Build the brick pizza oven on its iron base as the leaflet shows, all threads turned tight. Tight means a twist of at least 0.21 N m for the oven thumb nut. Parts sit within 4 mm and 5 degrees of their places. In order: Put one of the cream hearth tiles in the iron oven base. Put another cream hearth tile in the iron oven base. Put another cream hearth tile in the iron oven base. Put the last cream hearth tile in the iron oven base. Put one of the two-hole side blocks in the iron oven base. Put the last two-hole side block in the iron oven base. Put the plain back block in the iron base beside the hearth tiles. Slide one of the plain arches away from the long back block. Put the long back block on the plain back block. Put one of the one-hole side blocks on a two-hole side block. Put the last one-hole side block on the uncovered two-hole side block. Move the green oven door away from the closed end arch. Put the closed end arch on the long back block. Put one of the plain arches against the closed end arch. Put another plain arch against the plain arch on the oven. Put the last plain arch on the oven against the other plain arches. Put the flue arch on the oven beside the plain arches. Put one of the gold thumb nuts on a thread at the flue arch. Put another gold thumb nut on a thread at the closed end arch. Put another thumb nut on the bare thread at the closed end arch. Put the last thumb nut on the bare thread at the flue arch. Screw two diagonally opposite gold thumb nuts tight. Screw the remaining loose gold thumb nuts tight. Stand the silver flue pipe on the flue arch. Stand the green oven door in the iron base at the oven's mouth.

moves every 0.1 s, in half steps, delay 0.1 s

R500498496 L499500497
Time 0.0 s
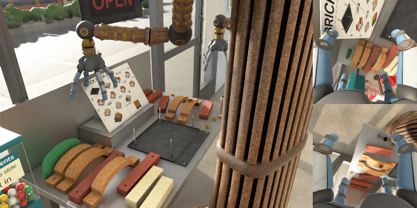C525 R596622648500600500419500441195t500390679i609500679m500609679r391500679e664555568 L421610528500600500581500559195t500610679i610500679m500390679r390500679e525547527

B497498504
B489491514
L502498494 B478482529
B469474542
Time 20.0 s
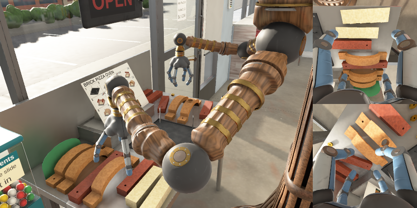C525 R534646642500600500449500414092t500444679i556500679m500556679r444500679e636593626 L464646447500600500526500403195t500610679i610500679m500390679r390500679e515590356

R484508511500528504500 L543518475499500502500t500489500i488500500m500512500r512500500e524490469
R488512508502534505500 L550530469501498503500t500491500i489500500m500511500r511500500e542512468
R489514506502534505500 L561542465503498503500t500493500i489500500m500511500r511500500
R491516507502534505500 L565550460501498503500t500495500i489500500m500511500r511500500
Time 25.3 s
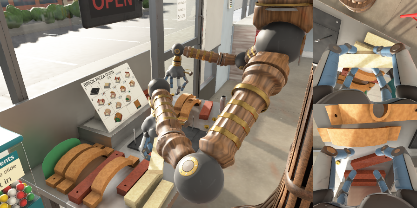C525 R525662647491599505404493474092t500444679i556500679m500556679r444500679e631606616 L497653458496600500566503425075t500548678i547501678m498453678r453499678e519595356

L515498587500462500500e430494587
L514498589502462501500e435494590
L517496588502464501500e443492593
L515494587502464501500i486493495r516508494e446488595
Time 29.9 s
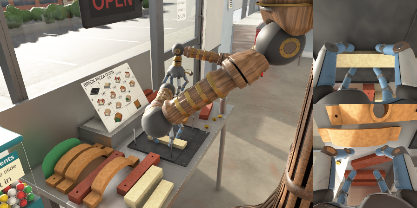C525 R525662647491599505404493474092t500444679i556500679m500556679r444500679e631606616 L508689535497600496597504525094t500558678i557500678m500444679r444500679e498605434

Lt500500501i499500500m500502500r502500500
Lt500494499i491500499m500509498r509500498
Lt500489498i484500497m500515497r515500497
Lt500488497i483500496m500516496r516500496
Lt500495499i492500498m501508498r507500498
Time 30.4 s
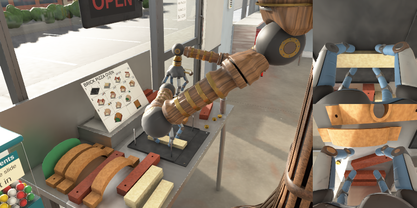C525 R525662647491599505404493474092t500444679i556500679m500556679r444500679e631606616 L508690535497600496597504525080t500551677i550500677m499452677r452499677e498605434

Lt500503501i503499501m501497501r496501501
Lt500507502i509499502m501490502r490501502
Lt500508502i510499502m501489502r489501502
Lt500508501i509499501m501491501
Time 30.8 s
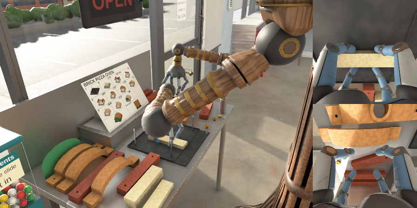C525 R525662647491599505404493474092t500444679i556500679m500556679r444500679e631606616 L508689535497600496597504525091t500555678i555500678m500445679r445500679e498605434

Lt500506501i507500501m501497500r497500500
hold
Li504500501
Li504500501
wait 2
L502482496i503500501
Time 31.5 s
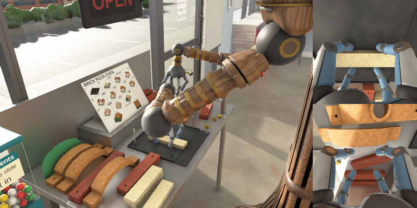C525 R525662647491599505404493474092t500444679i556500679m500556679r444500679e631606616 L508689535497600496597504525098t500559679i559500679m500442679r442500679e498605434

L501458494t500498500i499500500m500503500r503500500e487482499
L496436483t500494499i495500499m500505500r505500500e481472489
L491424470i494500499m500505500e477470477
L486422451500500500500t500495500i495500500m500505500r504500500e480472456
